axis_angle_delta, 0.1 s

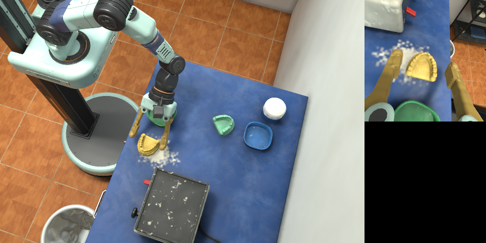R 355 -169 44, -7 -76 -65, -100 9 0, 76. Camera 526 -428 978, -10 34 -94, 95 31 1

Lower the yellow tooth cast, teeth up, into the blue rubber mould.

position: 0.0 0.0 -0.7; rotation: 0.49 -0.58 0.65 0.2
